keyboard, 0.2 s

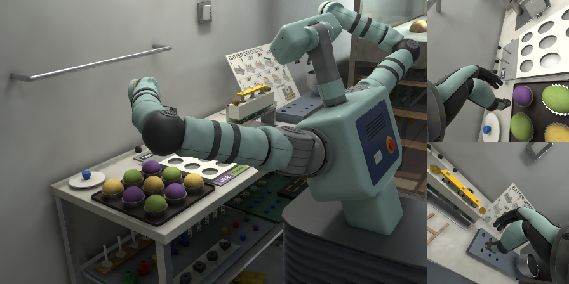R 325 320 1618, 0 100 0, -74 0 67, 35, tips 13 15 104, 20 63 105, 6 63 105. L -209 460 1206, -11 99 2, 11 3 -99, 33, tips 12 -16 105, 20 -62 105, 5 -63 105. Base. Camera 592, -1 37 93, 100 4 0

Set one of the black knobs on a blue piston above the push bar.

R> d1 w1 L> d1 w1 B 24 -52 -0.1
